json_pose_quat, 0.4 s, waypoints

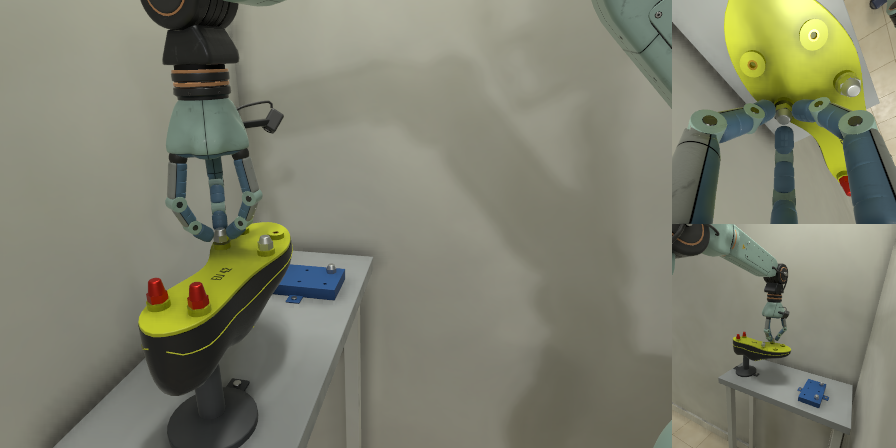R 530 -157 187, 0 -1 -100, -29 96 -1, 18, tips 0 -17 147, 15 8 146, -14 9 146. Base. Camera 349 329 368, 8 -94 -34, -100 -7 -3
{"arm": {"position": [0.530, -0.157, 0.187], "rotation": [0.001, -0.148, 0.989, -0.003], "gripper": 0.018, "thumb": [0.000, -0.017, 0.147], "index": [0.015, 0.008, 0.146], "middle": [-0.014, 0.009, 0.146]}, "base": [0.000, 0.000, 0.000]}

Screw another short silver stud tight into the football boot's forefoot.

{"arm": {"rotation": [0.001, -0.499, 0.867, -0.002], "gripper": 0.008, "thumb": [0.000, -0.012, 0.147], "index": [0.009, 0.005, 0.146], "middle": [-0.009, 0.006, 0.146]}}
